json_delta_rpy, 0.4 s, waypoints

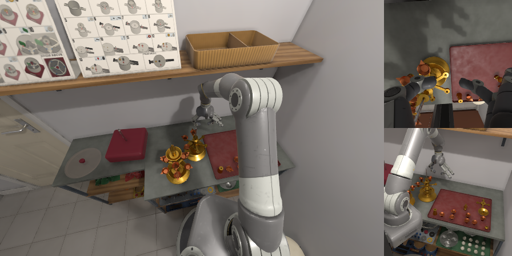R 608 280 223, -1 -2 -100, 38 -92 2, 47, tips 0 -36 158, 30 125 157, 0 34 160, -30 123 158. Base. Head 18 50. Camera 14 180 908, 61 19 -77, 30 -95 0

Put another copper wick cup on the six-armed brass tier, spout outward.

{"arm": {"position": {"x": 10.9, "y": -108.5, "z": -25.9}, "rotation": {"roll": -1.1, "pitch": 0.8, "yaw": 44.2}, "thumb": {"thumb_x": 0.0, "thumb_y": -0.3, "thumb_z": 0.1}, "index": {"index_x": 0.0, "index_y": 0.7, "index_z": -0.7}, "middle": {"middle_x": 0.0, "middle_y": -0.2, "middle_z": -0.1}, "ring": {"ring_x": 0.0, "ring_y": 1.0, "ring_z": -1.0}}, "base": {"forward": -0.2, "left": 0.0, "turn_left": 0.0}}
